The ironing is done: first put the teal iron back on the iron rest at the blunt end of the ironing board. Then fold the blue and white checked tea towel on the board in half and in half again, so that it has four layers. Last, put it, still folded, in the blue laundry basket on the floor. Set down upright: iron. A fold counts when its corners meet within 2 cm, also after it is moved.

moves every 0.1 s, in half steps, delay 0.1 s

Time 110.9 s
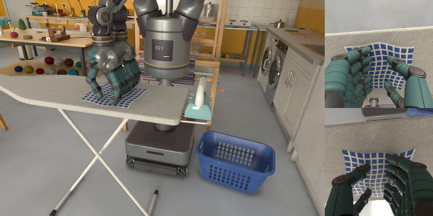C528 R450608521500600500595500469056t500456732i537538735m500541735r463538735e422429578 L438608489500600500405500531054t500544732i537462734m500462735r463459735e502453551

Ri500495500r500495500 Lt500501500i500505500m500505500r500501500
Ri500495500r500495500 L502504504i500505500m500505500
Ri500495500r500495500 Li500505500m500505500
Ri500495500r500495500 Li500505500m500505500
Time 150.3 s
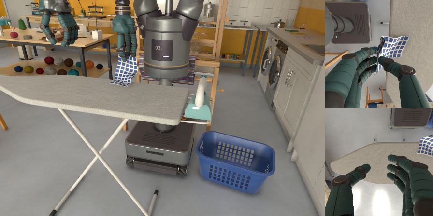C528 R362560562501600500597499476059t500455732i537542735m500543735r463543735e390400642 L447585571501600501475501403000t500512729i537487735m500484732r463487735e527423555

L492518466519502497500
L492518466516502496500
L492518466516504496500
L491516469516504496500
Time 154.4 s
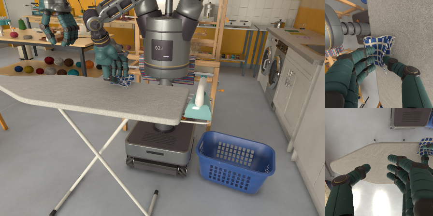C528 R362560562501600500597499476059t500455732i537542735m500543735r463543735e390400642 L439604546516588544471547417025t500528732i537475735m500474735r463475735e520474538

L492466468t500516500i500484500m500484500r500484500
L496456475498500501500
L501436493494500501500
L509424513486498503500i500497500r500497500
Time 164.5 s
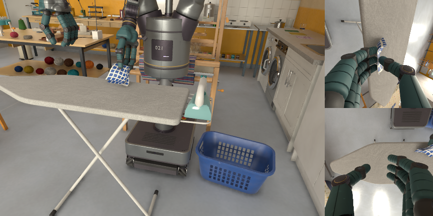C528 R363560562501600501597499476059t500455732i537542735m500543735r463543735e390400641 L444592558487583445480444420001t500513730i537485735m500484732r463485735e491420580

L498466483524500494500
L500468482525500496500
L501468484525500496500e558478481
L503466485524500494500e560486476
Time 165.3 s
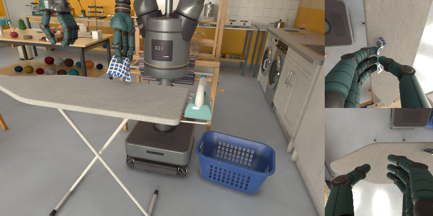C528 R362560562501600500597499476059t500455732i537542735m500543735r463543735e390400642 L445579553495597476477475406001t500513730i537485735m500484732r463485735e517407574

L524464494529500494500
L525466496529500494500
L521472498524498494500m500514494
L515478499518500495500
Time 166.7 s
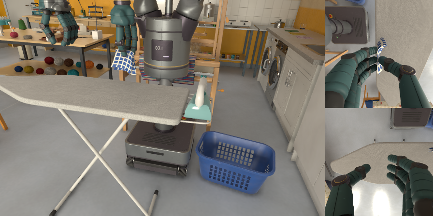C528 R362557562501600500597499476059t500455732i537542735m500543735r463543735e391398643 L454570551500600501478501402001t500513730i537485735m500484733r463485735e539411562

R505410502 L605488498500484500500
R504404503 L617488496499482498500
R504412503 L621488494499480498500
R501432502 L621488494501478497500
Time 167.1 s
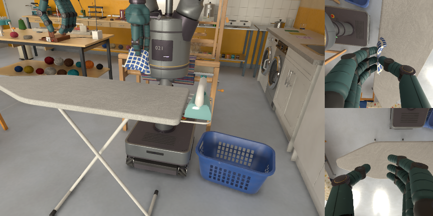C528 R363539562500600500597500476059t500455732i537542735m500543735r463543735e397392650 L476569550500600499490499400001t500513730i537485735m500484733r463485735e554403567

R500452500 L621488494501478497500
R501474502 L622490496500480496500
R503490501 L622492496500480496500
L621496498500480496500
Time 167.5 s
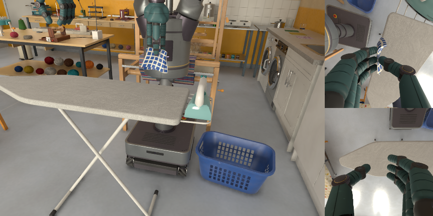C528 R362533562501600500597499476059t500455732i537542735m500543735r463543735e399391652 L499567549500600499505499400001t500513730i537485735m500484733r463485735e570397575

L622500500498478496500
L623504502498478496500
L623506504498478496500
L622508505501480497500
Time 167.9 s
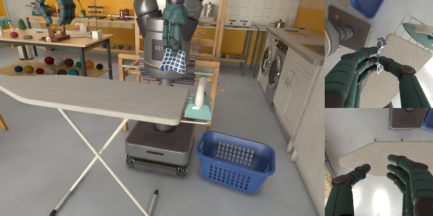C528 R362533562501600501597499476059t500455732i537542735m500543735r463543735e399391652 L520568549501600498518497402001t500513730i537485735m500484733r463485735e579393582

L620512506500478496500
L618516507498478496500
L617518509498478496500
L618522511498478496500
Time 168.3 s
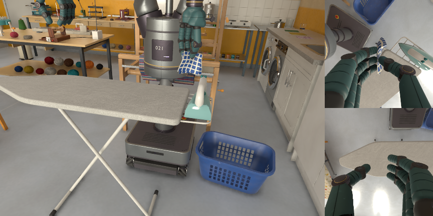C528 R363533562501600501597499476059t500455732i537542735m500543735r463543735e398391651 L544571550502600497533497405001t500513730i537485735m500484733r463485735e589391590

L618524511498478496500
L617526514498478496500
L616526512498478496500
L614530516498476496500
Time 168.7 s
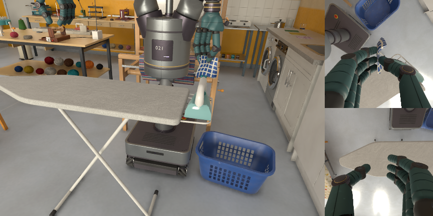C528 R363533562501600501597499476059t500455732i537542735m500543735r463543735e398391651 L568577552502600497547496412001t500513730i537485735m500484733r463485735e597391594

L611536519497476495500
L607544524497478495500
R501496502 L601550526497478495500
L590552530498480496500
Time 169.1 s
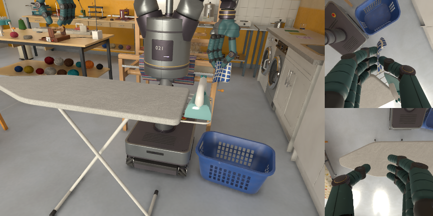C528 R363533562501600500597499476059t500455732i537542735m500543735r463543735e398391651 L590586555504600496560495420001t500513730i537485735m500484733r463485735e603394594

L577552532498482496500
L564552532498484496500
L551550530500486496500
L542548530500486496500
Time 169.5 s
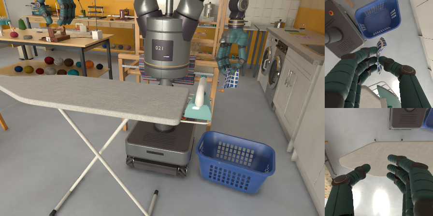C528 R363533562501600500597499476059t500455732i537542735m500543735r463543735e399391651 L606599562505600496570494429001t500513730i537485735m500484733r463485735e609402586

L540548529498488496500
L534552532496488497500
L530554532497490499500
L526556534497490499500
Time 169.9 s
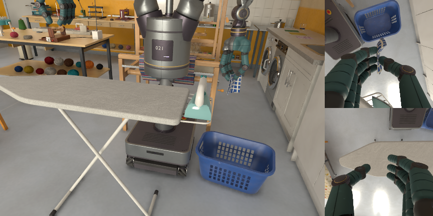C528 R363533562501600501597499476059t500455732i537542735m500543735r463543735e398391651 L612608567507600496575492435001t500513730i537485735m500484733r463485735e621410585

L527564540497488499500
L527574547498486501500
L530584554498486501500
L532592558497486499500
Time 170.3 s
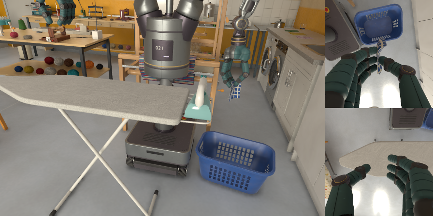C528 R363533562501600501597499476059t500455732i537542735m500543735r463543735e398391651 L619624577508600496581492443001t500513730i537485735m500484733r463485735e642431587

L530596559497484499500e592622529
L528598558496486500500e584622536
L526600554496486500500e574624538
L521604554498488501500e564626541
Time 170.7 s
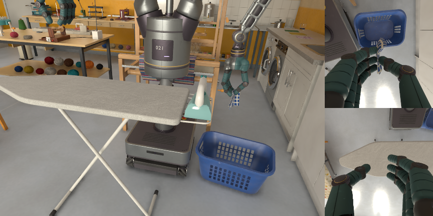C528 R363533562501600501597499476059t500455732i537542735m500543735r463543735e398391651 L625645587508600496587491451001t500513730i537485735m500484733r463485735e658455593

L518604552498488501500e562632560
L516606548497490499500e565638588
L509608545497492499500e560644604
Re499500498 L507610539497494499500e542638591
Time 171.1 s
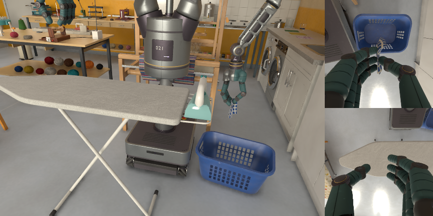C528 R363533562501600501597499476059t500455732i537542735m500543735r463543735e398391651 L628664596509600496590490458001t500513730i537485735m500484733r463485735e668474603

L504610534497496499500e522630565
L500610531497496499500e508622546
L497606529e499612532
L493600526e491606527
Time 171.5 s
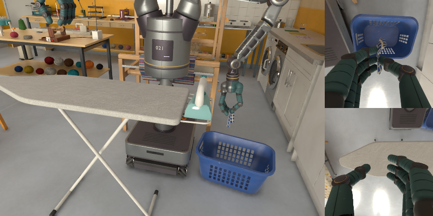C528 R363533562501600500597499476059t500455732i537542735m500543735r463543735e398391651 L629687602509600496591490461001t500513730i537485735m500484733r463485735e673500616

L492582520e490586519
L493558513e490560512
L497530508500498500500e494532505
L499510503e497514504
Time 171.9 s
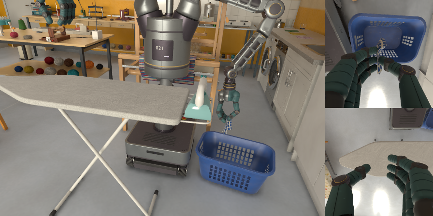C528 R363533562501600500597499476059t500455732i537542735m500543735r463543735e398391651 L628703605509599495591490461001t500513730i537485735m500484733r463485735e671518620

Le498506501
hold
hold
hold
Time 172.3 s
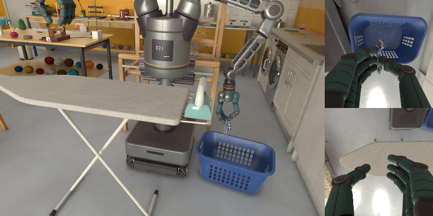C528 R363533562501600501597499476059t500455732i537542735m500543735r463543735e398391651 L628704605509599496592490462001t500513730i537485735m500484733r463485735e671519621

hold
R497498504 L498496501
hold
L498498501
L498498501
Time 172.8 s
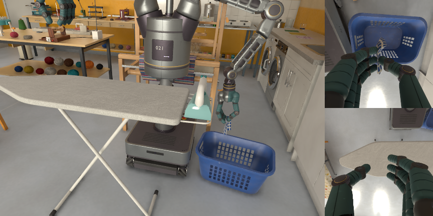C528 R363533562501600501597499476059t500455732i537542735m500543735r463543735e398391651 L628704605509600496592490462001t500513730i537485735m500484733r463485735e671519621

hold
hold
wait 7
R499502503 L499502503
R499510503e495516498 L499510503e498516496
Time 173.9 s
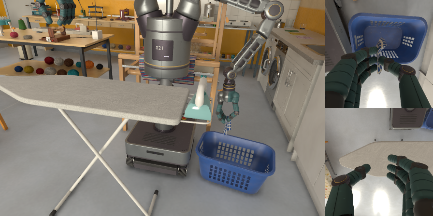C528 R363533562501600501597500476059t500455732i537542735m500543735r463543735e398391651 L628704605509600496592490462001t500513730i537485735m500484733r463485735e671519621

R499522503e496530500 L501522502e498526496
R497534504e497542499 L500532500e501538497
R499542503e499546498 L500540500e499546498
R499550503e497550495 L498550501e497554499
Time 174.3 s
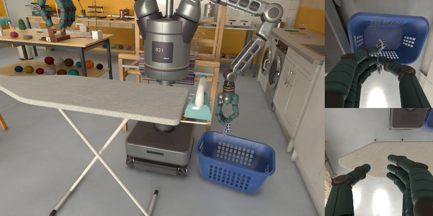C528 R362539562501600501597500476059t500455732i537542735m500543735r463543735e398398651 L627710605509600496592490462001t500513730i537485735m500484733r463485735e671526620

R499556503e495550494 L500556500e496560497
R499550503e495548496 L501550502e496554497
R499544503e499546498 L501542502e499548498
R499540503e500546500 L499540503e500546500
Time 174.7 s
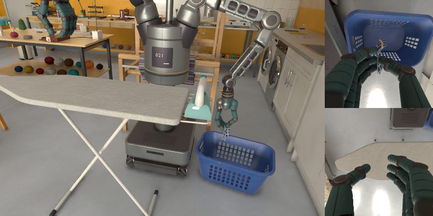C528 R362549562501600501597499476059t500455732i537542735m500543735r463543735e397405651 L628720605509600496592490462001t500513730i537485735m500484733r463485735e670535620

R499542503e499548498 L498542501e499548498
R499544503e499548498 L500544500e499550498
R498544501e498548496 L500544500e499550498
R499542503e499546498 L500542500e499546498
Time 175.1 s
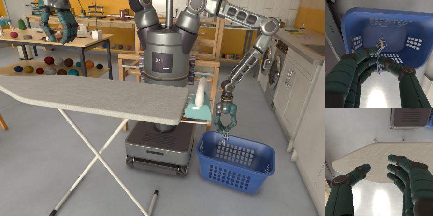C528 R362559562501600501597500476059t500455732i537542735m500543735r463543735e397417651 L628730605509600496592490462001t500513730i537485735m500484733r463485735e670546620

R499540503e499546498 L498542501e499546498
R501542502e499546498 L499542503e499548498
R501542502e499546498 L501542502e499546498
R499542503e499546498 L500540500e500544500
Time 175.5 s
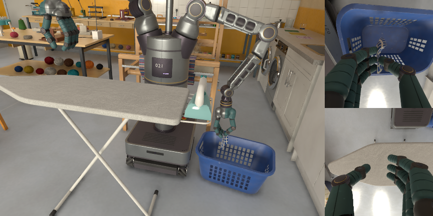C528 R362568562501600500597499476059t500455732i537542735m500543735r463543735e397426651 L627739605509600496592490462001t500513730i537485735m500484733r463485735e670555620

R499540503e499546498 L500540500e499544498
R499542503e497548499 L499542503e499548498
R498542501e499548498 L501542502e499548498
R499544503e499548498 L500544500e500548500
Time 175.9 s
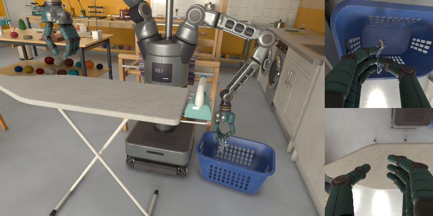C528 R362576562501600500597500476059t500455732i537542735m500543735r463543735e397432651 L628747605509600496592490462001t500513730i537485735m500484733r463485735e670562620

R501544502e499548498 L500542500e499548498
R499542503e499548498 L500542500e499548498
R499538503e500546500 L500536500e501542497
R499528503e502540504 L500528500e502534499
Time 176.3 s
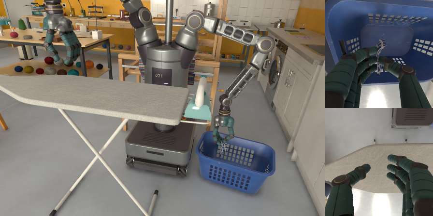C528 R362586562501600501597500476059t500455732i537542735m500543735r463543735e398444651 L627757605509600496592490462001t500513730i537485735m500484733r463485735e671573620

R499516503e501526502 L501516502e502522499
hold
hold
L498498501
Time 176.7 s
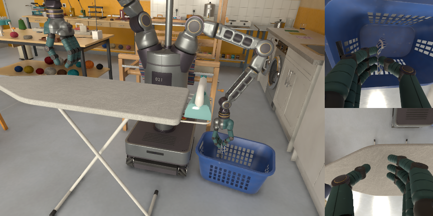C528 R362589562501600500597500476059t500455732i537542735m500543735r463543735e398447652 L628760605509599496592490462001t500513730i537485735m500484733r463485735e671575620

hold
hold
hold
hold
L495518503
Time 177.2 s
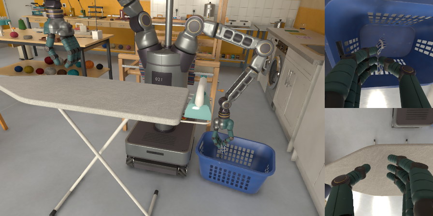C528 R362589562501600501597500476059t500455732i537542735m500543735r463543735e398447651 L627760605509600496592490462001t500513730i537485735m500484733r463485735e671575620

L491538505500502500500
R501498502 L488552506
L488552506499502498500e486558516
L486554507497502499500e486562530
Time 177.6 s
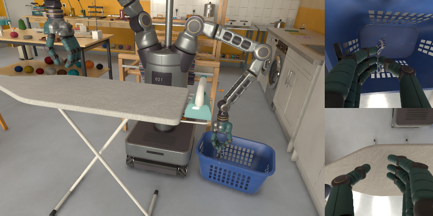C528 R362589562501600500597499476059t500455732i537542735m500543735r463543735e398447651 L626768606509600496591490461001t500513730i537485735m500484733r463485735e669582620

L486554507e485562537
L487554505e483560540
L488554506e481560541
L486554507498502501500e479560542
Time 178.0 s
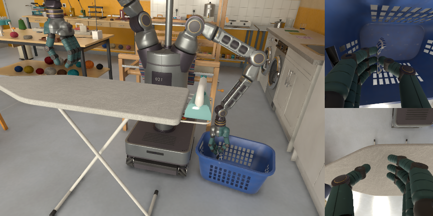C528 R362589562501600500597499476059t500455732i537542735m500543735r463543735e398447651 L623780607509599495591490460001t500513730i537485735m500484733r463485735e666594626

L486552507e477560543
L488552506497502499500e476558541
L493554504e474556536
L502552499e474550520
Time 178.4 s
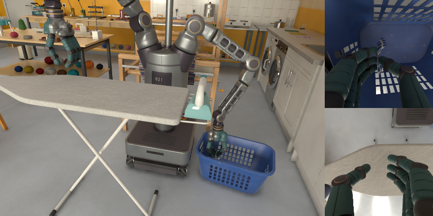C528 R362589562501600500597499476059t500455732i537542735m500543735r463543735e398447651 L621791608509599495591490459001t500513730i537485735m500484733r463485735e662605633

L515550494e475538504
L527544486e479528490
L535540484500502500500e481522485
L542534481e484518481
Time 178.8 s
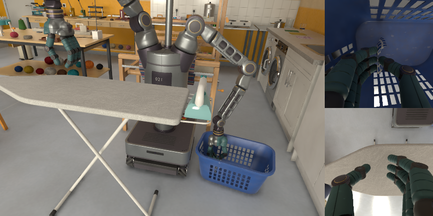C528 R362589562501600500597499476059t500455732i537542735m500543735r463543735e398447651 L625803606509599495590490459001t500513730i537485735m500484733r463485735e656614634

L542532481e485516479
L544528480e484514474
L544530482e482516473
L546530481e479518473
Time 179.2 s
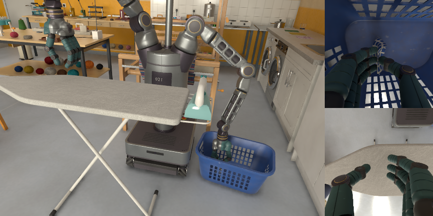C528 R362589562501600500597499476059t500455732i537542735m500543735r463543735e398447651 L633809603509599495590490458001t500513730i537485735m500484733r463485735e653617630

L543532478e476520472
L542530481e474522471
L544530480e470524468
L544532482e466526466
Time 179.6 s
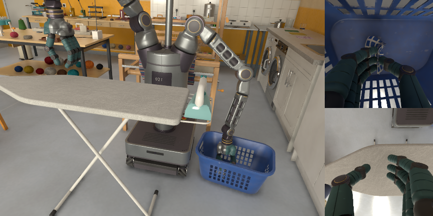C528 R362589562501600500597500476059t500455732i537542735m500543735r463543735e398447651 L643817599508600495590490458001t500513730i537485735m500484733r463485735e647621622

L542532481e463530463
L540526482e464526465
L534518483e467520470
L521508489e477514482
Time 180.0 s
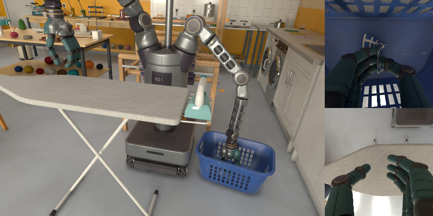C528 R362589562501600500597500476059t500455732i537542735m500543735r463543735e398447651 L650823595508600494590490458001t500513730i537485735m500484732r463484735e642625617

Le489508492
hold
hold
hold
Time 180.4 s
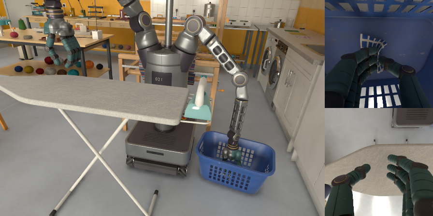C528 R362589562501600501597499476059t500455732i537542735m500543735r463543735e398447651 L651823594509599495590490458001t500513730i537485735m500484732r463484735e640627614

L499480503501500502500
L496460505504500507500
L494440505506500511500
L488432508507500514500
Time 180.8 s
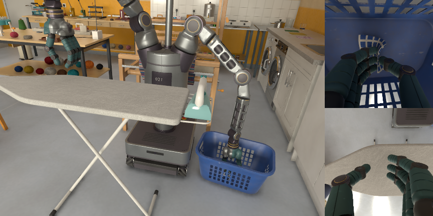C528 R362589562501600501597500476059t500455732i537542735m500543735r463543735e398447651 L650817595506600496590493458001t500513730i537485735m500484732r463485735e645620612

L485428510507498514500
L480428513510498515500
L465428520512500519500
L454424524511500521500
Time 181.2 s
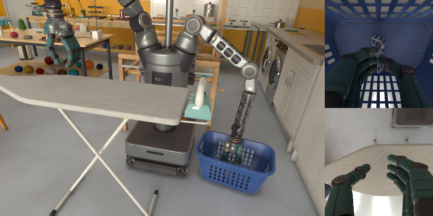C528 R362589562501600501597500476059t500455732i537542735m500543735r463543735e398447651 L647805596498600500591502458001t500513730i537485735m500484733r463485735e650609606

L440428536513500525500
L429436541514500527500e472456411
L417458540516500530500e447486406
L415480544518500531500e431518414
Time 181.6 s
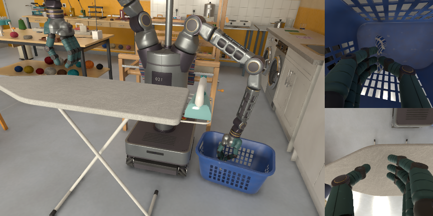C528 R362589562501600500597500476059t500455732i537542735m500543735r463543735e398447651 L632792604480598508589521459001t500513730i537485735m500483733r463485735e650596591

L416498541518500531500
L423508538516502528500
L442508528511502521500
L458506519508502516500
